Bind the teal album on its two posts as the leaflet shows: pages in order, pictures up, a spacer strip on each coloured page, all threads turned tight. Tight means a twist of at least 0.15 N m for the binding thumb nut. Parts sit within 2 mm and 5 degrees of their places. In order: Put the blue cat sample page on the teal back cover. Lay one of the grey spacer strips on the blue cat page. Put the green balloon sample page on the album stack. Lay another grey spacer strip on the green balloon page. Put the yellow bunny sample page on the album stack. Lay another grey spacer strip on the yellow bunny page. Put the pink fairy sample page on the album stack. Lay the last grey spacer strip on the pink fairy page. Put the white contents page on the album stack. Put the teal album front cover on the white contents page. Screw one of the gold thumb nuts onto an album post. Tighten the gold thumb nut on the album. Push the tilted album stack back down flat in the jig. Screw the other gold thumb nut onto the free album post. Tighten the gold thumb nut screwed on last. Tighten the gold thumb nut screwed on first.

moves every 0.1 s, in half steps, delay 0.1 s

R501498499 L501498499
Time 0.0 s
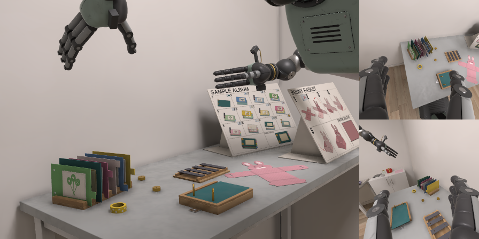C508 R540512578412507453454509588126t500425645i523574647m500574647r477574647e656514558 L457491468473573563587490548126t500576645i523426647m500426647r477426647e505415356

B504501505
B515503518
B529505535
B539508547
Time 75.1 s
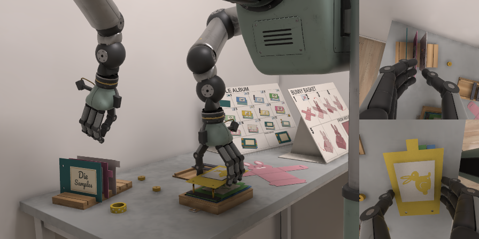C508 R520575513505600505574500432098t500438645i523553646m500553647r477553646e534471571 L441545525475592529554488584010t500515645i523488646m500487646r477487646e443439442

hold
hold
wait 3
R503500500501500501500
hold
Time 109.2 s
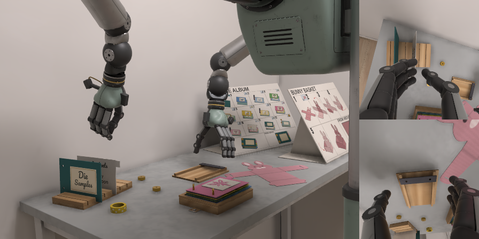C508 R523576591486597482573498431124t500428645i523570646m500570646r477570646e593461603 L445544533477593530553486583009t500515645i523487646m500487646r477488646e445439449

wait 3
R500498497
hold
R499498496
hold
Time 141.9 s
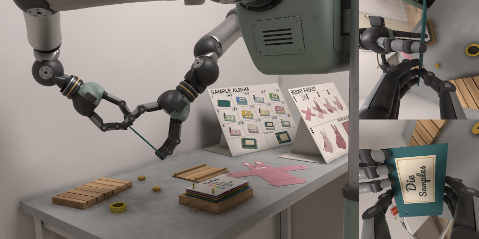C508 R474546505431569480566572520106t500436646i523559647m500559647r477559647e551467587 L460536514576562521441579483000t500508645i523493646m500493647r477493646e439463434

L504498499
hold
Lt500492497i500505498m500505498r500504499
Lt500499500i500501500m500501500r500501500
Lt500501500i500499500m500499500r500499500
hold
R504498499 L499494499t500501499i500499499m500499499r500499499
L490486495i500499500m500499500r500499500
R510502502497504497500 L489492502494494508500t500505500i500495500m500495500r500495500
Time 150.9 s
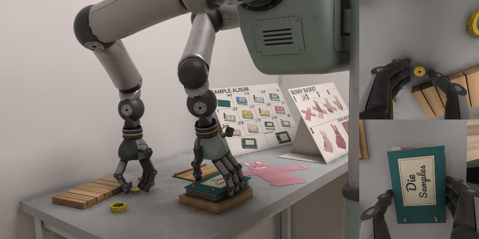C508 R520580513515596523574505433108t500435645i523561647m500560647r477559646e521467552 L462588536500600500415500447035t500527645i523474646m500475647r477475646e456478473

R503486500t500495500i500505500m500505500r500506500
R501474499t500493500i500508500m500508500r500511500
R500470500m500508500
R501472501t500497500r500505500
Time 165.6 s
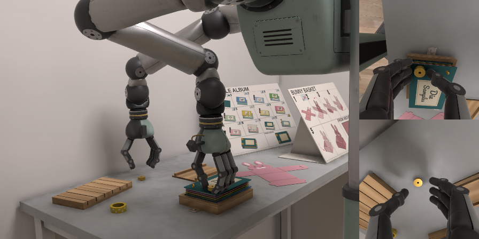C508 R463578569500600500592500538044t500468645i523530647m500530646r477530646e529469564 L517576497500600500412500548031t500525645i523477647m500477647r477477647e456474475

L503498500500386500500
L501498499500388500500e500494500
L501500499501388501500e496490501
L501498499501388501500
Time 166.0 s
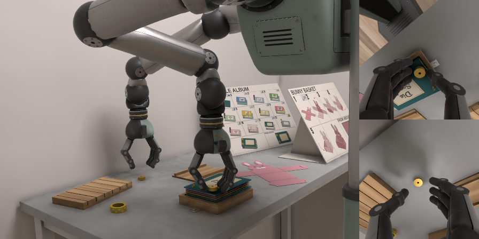C508 R463578569500600500592500538044t500468645i523530647m500530646r477530646e529469564 L517576497500600500406500465030t500525645i523477647m500477647r477477647e455474474

L503498497501386499500e499500496
L501498499500388500500e501488504
L501500499500388500500
L503500500500388500500e495516488
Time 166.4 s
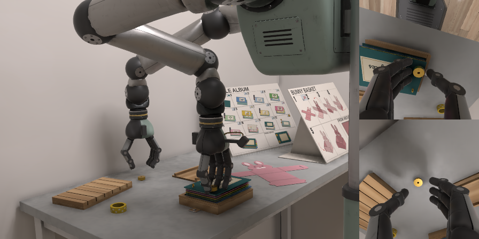C508 R463578569500600500592500538044t500468645i523530647m500530646r477530646e529469564 L517576497500600500465500406030t500525645i523477647m500477647r477477647e455475474

L501500499501394501500
L501498499501436501500
L503498497500478500500
hold
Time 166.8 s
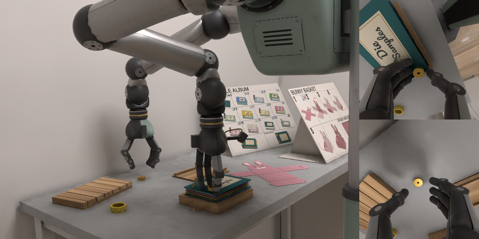C508 R463578569500600500592500538044t500468645i523530647m500530646r477530646e529469564 L517576497500600500525500403030t500525645i523477647m500477647r477477647e455478473

hold
L500500500500506500500t500499500i500502500m500503500r500502500
L499500501500510500500t500496500i500505500m500506500r500505500
Li500505500
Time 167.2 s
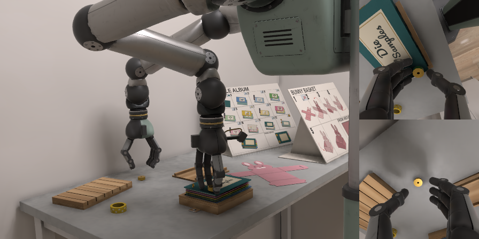C508 R463578569500600500592500538044t500468645i523530647m500530646r477530646e529469564 L517576497500600500524499403030t500525645i523477647m500477647r477478646e455478473

L500498500500510500500t500496500i500505500m500505500r500505500
L500498497500548500500t500498500i500501500m500502499r500500501
L502498496500590500500t500491497i500505499m500506498r500504499e500480506
L503498497500608500500t500482492i500509496m500511495r500509496
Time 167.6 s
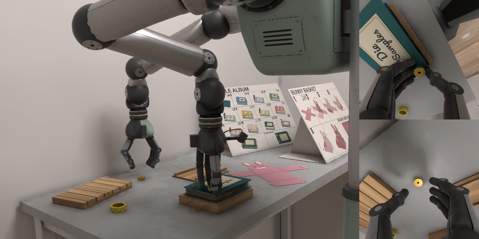C508 R463578569500600500592500538044t500468645i523530647m500530646r477530646e529469564 L517576497500600500506500400023t500521645i523483647m500481647r477482647e455477473

L501498499500612500500t500478490i500511495m500513495r500511495
L500500500500612500500t500483492i500507497r500507497e503476509
L501498501500612500500t500487495i500504499m500516495r500504499
L501498501499612501500t500490496i500501501m500518495r500501501
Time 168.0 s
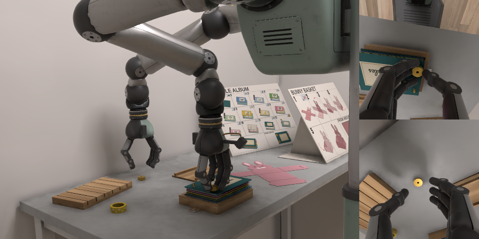C508 R463578569500600500592500538044t500468645i523530647m500530646r477530646e529469564 L517577497500600500423500436018t500515642i523492643m500479647r477492643e456471476

L501498499499612501500t500491497i500499501m500516496r500499501e507476513
L501498499499610501500t500493498i500498501m500513497
L503498500500612500500t500495498i500497501m500512497r500497501
L500498500499614501500t500497499i500496502m500510498r500496502e509476513
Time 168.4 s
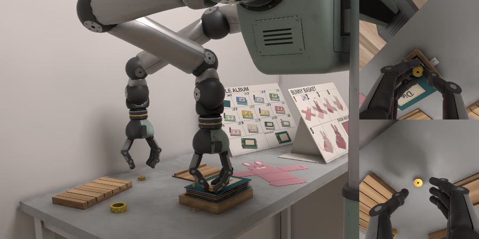C508 R463578569500600500592500538044t500468645i523530647m500530646r477530646e529469564 L517576497500600500400500505018t500516644i523492643m500480647r477492644e457467478

L501498499499612501500t500499500i500496502m500509498r500496502
L501500499499612501500t500499500i500496502m500508498r500496502e509474516
L500500500500612500500t500501500m500507498
L497500500500612500500i500497501r500497501
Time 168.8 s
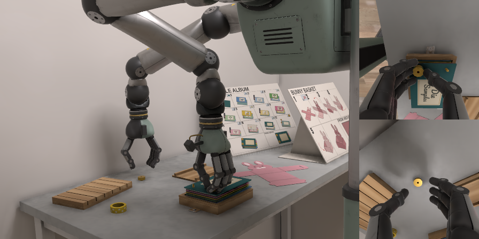C508 R463578569500600500592500538044t500468645i523530647m500530646r477530646e529469564 L517576497500600500447500585020t500518644i523488646m500481648r477487646e460461482

L499500499500612500500t500501500m500506498e511470512
L500498500500612500500
L500498500499612501500t500498500m500506498
L500498500500612500500t500496499i500501499m500507498r500501499
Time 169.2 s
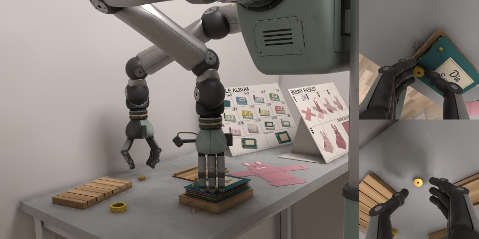C508 R463578569500600500592500538044t500468645i523530647m500530646r477530646e529469564 L517576497500600500530500595021t500520645i523485646m500481647r477485646e463455485

L501498501500610500500t500494498i500502499e499498499
L501500499500610500500t500495498
L501500499500612500500m500508498r500501500e499502499
L501498499500612500500e497500497
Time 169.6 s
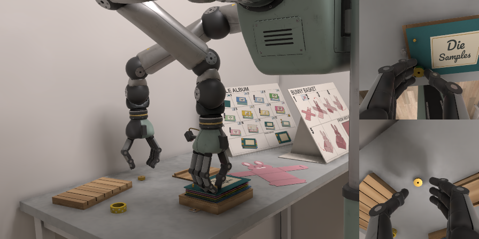C508 R463578569500600500592500538044t500468645i523530647m500530646r477530646e529469564 L517577497500600500591500541020t500519644i523487646m500482647r477486645e464454486

L501498499500612500500t500494499
L501498499500612500500e496506496
L501498499500610500500
L501500499500612500500t500495499m500507498
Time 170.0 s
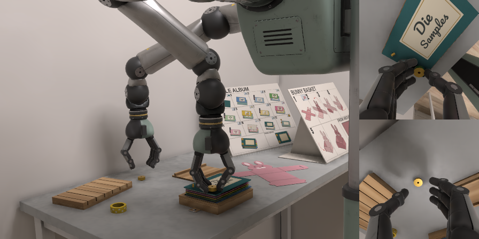C508 R463578569500600500592500538044t500468645i523530647m500530646r477530646e529469564 L517576497500600500591500458019t500519645i523487646m500482647r477487646e464454486

L500500497499604501500t500497499i500499500m500506498r500499500
L500498497499564501500t500498499
L501500499500524500500t500499499m500505498r500498500
Li500498501r500498501
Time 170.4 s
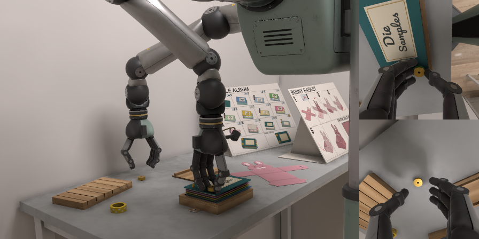C508 R463578569500600500592500538044t500468645i523530647m500530646r477530646e529469564 L517576497500600500551500414020t500520645i523486646m500482647r477486646e466451488

Li500499501
L500498497t500495498i500501500m500505498r500501500
Lt500492498i500503499m500507498r500503499
L501498499500498500500t500496499i500501499m500504499r500502499
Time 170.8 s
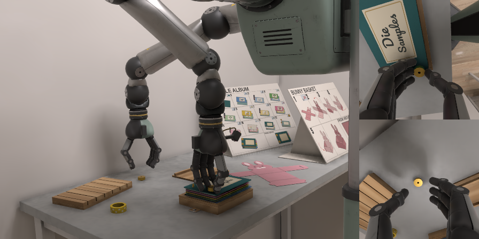C508 R463578569500600500592500538044t500468645i523530647m500530646r477530646e529469564 L517577497500600500550500414020t500520645i523485646m500482647r477485646e466451488

L500498500500492500500t500501500i500499500m500501500r500499500
L500500500500492500500i500497501m500499500r500497501
Lt500502500
L501498499500476500500i500497501m500499500r500497501
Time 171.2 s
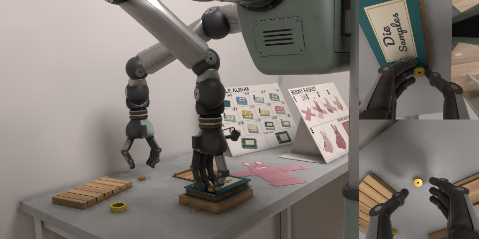C508 R463578569500600500592500538044t500468645i523530647m500530646r477530646e529469564 L517577497500600500554500416022t500521645i523485646m500482647r477485646e466451487

L501496499500436500500t500502500m500498500r500497500
L501496499500406500500t500505500i500495500m500496500r500495500
L501498499501392501500t500504500
L503500500501388501500i500496500m500496500r500496500
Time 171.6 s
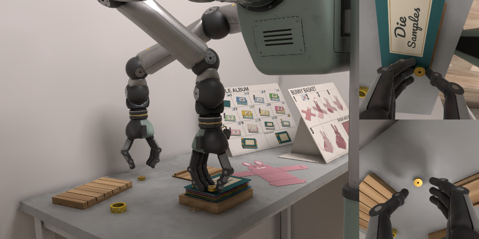C508 R463578569500600500592500538044t500468645i523530647m500530646r477530646e529469564 L517576497500600499584499445026t500523645i523483647m500480647r477482647e463454485

L503500500503388500500t500501500i500496500m500498499r500497500
L501500499503388500500t500499500e484524482
L501498499500388500500
L501498499500388500500
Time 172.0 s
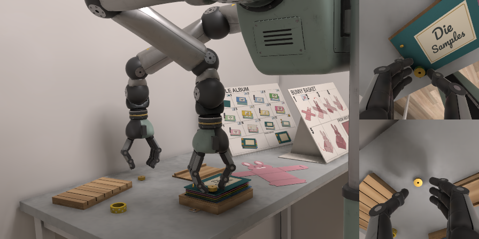C508 R463578569500600500592500538044t500468645i523530647m500530646r477530646e529469564 L517576497500600500593500538031t500526645i523478647m500477647r477478647e459461481

L503500500500386500500
L503500497500386500500e491520487
L501498499501386501500
L503498500501388501500
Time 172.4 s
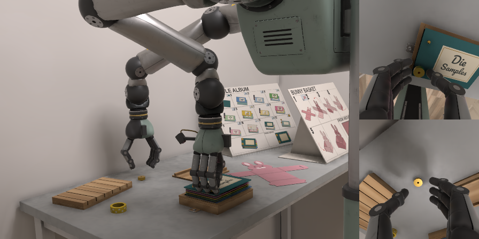C508 R463578569500600500592500538044t500468645i523530647m500530646r477530646e529469564 L517576497500600500531500595031t500525645i523477647m500477646r477477647e457466478

L503500500500388500500
L501500499500388500500
L501498499501388501500e495520488
L501498499501388501500
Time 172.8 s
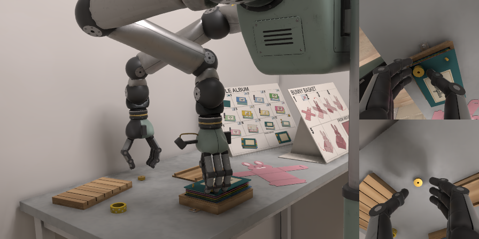C508 R463578569500600500592500538044t500468645i523530647m500530646r477530646e529469564 L517576497500600500458500591031t500525645i523477647m500477646r477477647e456471476

L503500497500388500500
L503500497500386500500e493518487
L503498500501386501500e497504497
L501498499501388501500e500492503
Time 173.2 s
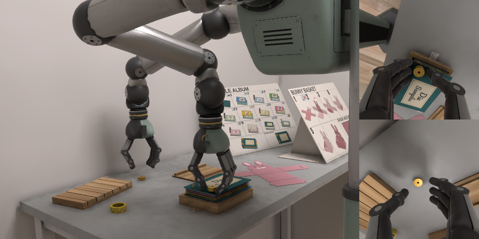C508 R463578569500600500592500538044t500468645i523530647m500530646r477530646e529469564 L517576497500600500404500527031t500525645i523477647m500477646r477477647e455475473

L501500499500388500500e499496499
L503500500500388500500
L501498499501388499500e501496499
L500498497503388500500e500492500
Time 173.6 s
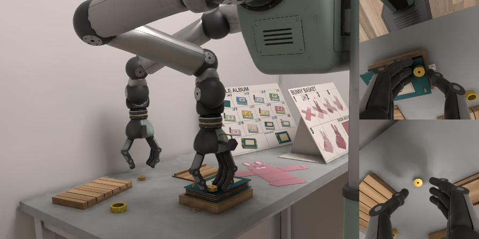C508 R463578569500600500592500538044t500468645i523530647m500530646r477530646e529469564 L517576497500600500423500436031t500525645i523477647m500477646r477477647e455475474

L501498499500386500500
L504500499500386500500e495518488
L501500499501386501500e499508496
L503498500501412501500e500488506
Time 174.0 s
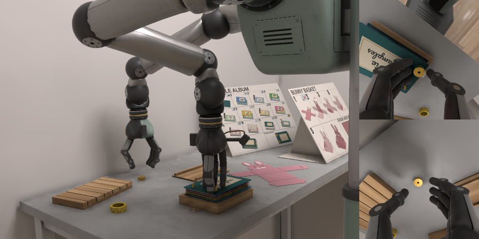C508 R463578569500600500592500538044t500468645i523530647m500530646r477530646e529469564 L517576497500600500487500401031t500525645i523477647m500477646r477477647e455476473

L501498499500458500500
hold
hold
L501500499500506500500t500498500i500502500m500501500r500502500
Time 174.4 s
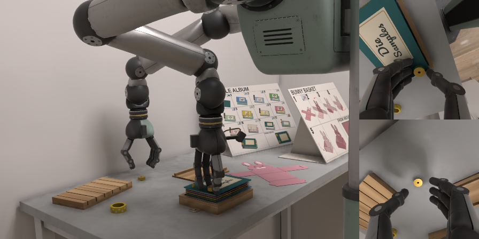C508 R463578569500600500592500538044t500468645i523530647m500530646r477530646e529469564 L517576497500600500527500404031t500525645i523477647m500477646r477477647e455475474

L501500499500510500500t500495500i500505500m500505500r500505500e499492501
Lt500495500
L503498500500510500500t500495500i500505500m500505500r500505500
L501498499500548500500t500498500i500501500m500501500r500501500
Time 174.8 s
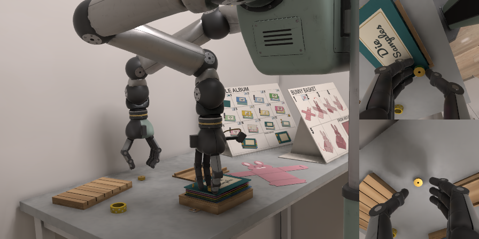C508 R463578569500600500592500538044t500468645i523530647m500530646r477530646e529469564 L517576497500600500523500403024t500522645i523481647m500480646r477481647e455474474

L501500499500590500500t500488495i500505498m500505498r500505498
L501500499500608500500t500481492i500508497m500509497r500509497e503478509
L500498500500610500500t500480491i500509497m500510497r500509497
L500498500500612500500t500483493i500507498m500512496r500507498
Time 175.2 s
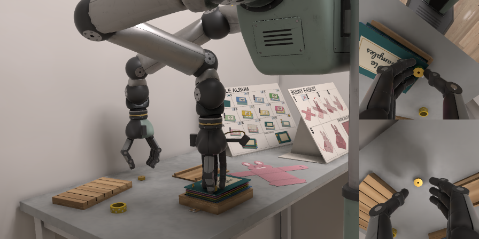C508 R463578569500600500592500538044t500468645i523530647m500530646r477530646e529469564 L517577497500600500467500406019t500517644i523486645m500481646r477486645e456471476

L500498500499612501500t500488495m500514496e504472513
L501498501499612501500t500492497i500500501m500512497r500501500
L501498501499610501500t500496499i500497501m500510498r500498501
L501498499499610501500t500498500i500496502m500509498r500496502e508478512
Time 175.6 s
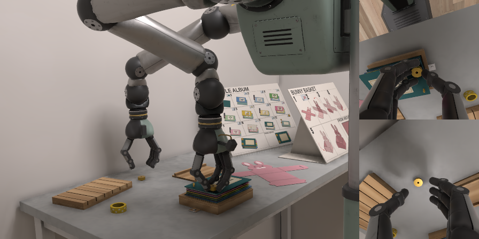C508 R463578569500600500592500538044t500468645i523530647m500530646r477530646e529469564 L517576497500600500407500464018t500514643i523492643m500478647r477492643e457466478

L501498499499612501500t500499500i500496502m500508499r500495502
Re497504494 L501498499499612499500t500500499i500496502m500506499r500495502e509472513
L501498499499612499500t500500499
L501498499500612500500i500497501r500497501
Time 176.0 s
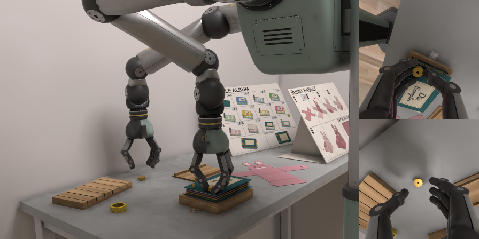C508 R463578569500600500592500538044t500468645i523530647m500530646r477530646e529469564 L517576497500600500417501555020t500517645i523487646m500480647r477487646e460459482

L501500499500612500500t500499500i500498500m500504499e512476513
L501500499500612500500t500499500
L500498500500612500500m500505499
L503498500500612500500e501494501
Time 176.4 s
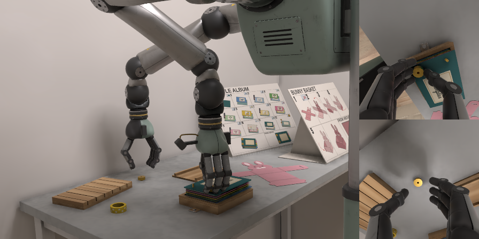C508 R463578569500600500592500538044t500468645i523530647m500530646r477530646e529469564 L517577497501600500486500599021t500518645i523485646m500480647r477485646e463454485

L501498499500612500500t500497500i500501500r500501500
L501500499500610500500m500505498e499500499
L501500499500614500500t500497499e496508496
L503498497500612500500t500498499i500499500m500504499r500499500
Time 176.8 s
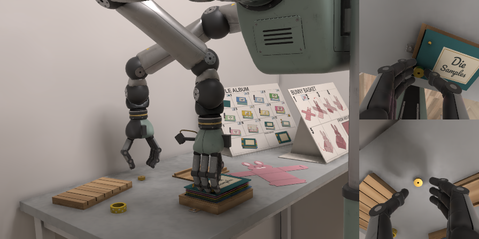C508 R463578569500600500592500538044t500468645i523530647m500530646r477530646e529469564 L517577497501600500565500576020t500519645i523485646m500481647r477486646e463455485

L503498497500612500500m500503499e500496500
L503500497499612501500e500502500
L500500497500614500500t500498499
L500498497500612500500t500497499e496504496
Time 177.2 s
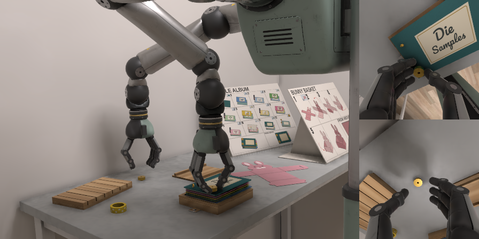C508 R463578569500600500592500538044t500468645i523530647m500530646r477530646e529469565 L517577497500600500600500500021t500519645i523485646m500481647r477485646e464454486

L500498497500612500500t500495499i500501500m500504499r500501500
L500500497500612500500t500492498i500502499m500505499r500502499
L500500497500604500500i500503499r500503499
L499498499499564501500t500494498i500502500
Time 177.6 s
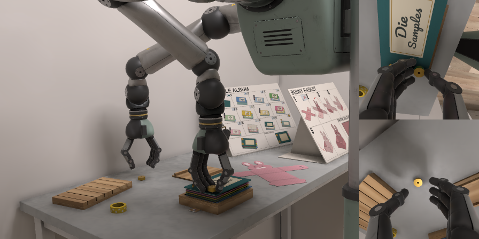C508 R463578569500600500592500538044t500468645i523530647m500530646r477530646e529469564 L517577497500600500566500425020t500519645i523485646m500481647r477486646e466452487

L499498499500522500500t500496499i500500501m500504499r500501500
L497500500500504500500t500497499r500499501
Lt500498499i500499500m500503499
L499498499i500499500r500498500
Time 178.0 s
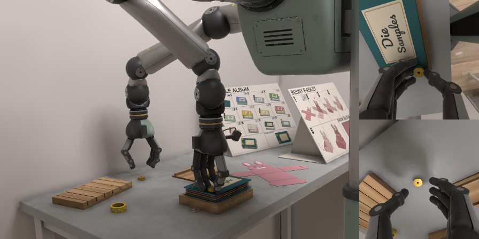C508 R463578569500600500592500538044t500468645i523530647m500530646r477530646e529469564 L517577497501600500550499413020t500519645i523486646m500481647r477486646e466451488

L499498499501498501500t500498499m500502499r500499500
L500498500501494501500t500499500m500501500r500500499
L500498500500490500500t500499500m500499500r500501500
L500500500500492500500t500501500r500499500
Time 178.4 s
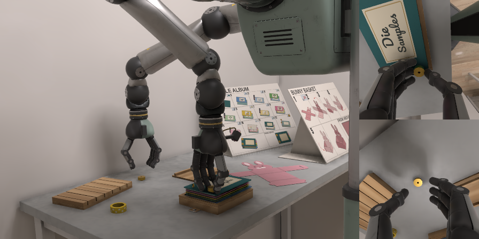C508 R463578569500600500592500538044t500468645i523530647m500530646r477530646e529469564 L517577497500600500552500415021t500520645i523485646m500481647r477486646e466451487

L500500500500490500500i500499500m500498500
L500498500500456500500t500501500i500498500m500498500r500498500
L501498499501418501500t500503500i500496500m500496500r500497500
L501498499501398501500t500505499i500493500m500495500r500493500
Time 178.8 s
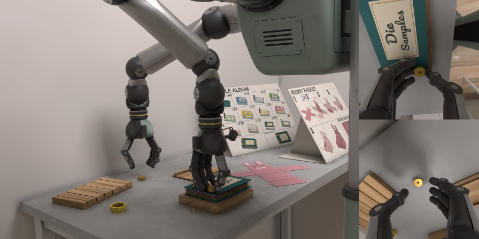C508 R463578569500600500592500538044t500468645i523530647m500530646r477530646e529469564 L517576497500600500572500431025t500522646i523484646m500479647r477484646e464453486

L503498500501390499500t500505499m500497500
L501500499501388499500t500503499i500495500m500500499
L501498499501388501500t500500499m500501500e486524488
L501498499501386501500t500499500r500498500
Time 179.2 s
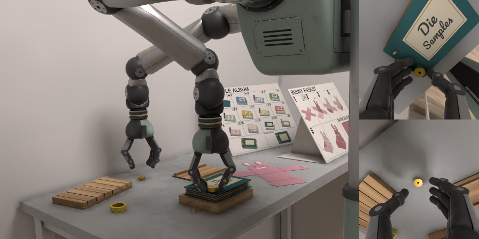C508 R463578569500600500592500538044t500468645i523530647m500530646r477530646e529469564 L517576497501600500600499507032t500526645i523478646m500477647r477478646e460459482

L504500499500388500500
L503500497500386500500e489524485
L501498499500386500500
L500498500501388501500
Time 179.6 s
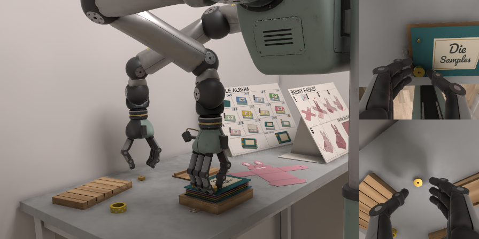C508 R463578569500600500592500538044t500468645i523530647m500530646r477530646e529469564 L517576497500600500568500574031t500525645i523477646m500477647r477477646e458463480

L501500499501388501500
L503500500500388500500e495520488
L501500499500388500500
L503498500501388501500
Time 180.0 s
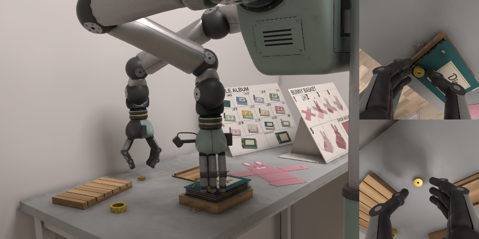C508 R463578569500600500592500538044t500468645i523530647m500530646r477530646e529469564 L517576497500600500488500599031t500525645i523477646m500477647r477477646e457468477

L503498497501386501500
L501498499500386500500e496520487
L503500497501388499500
L503500500501388501500
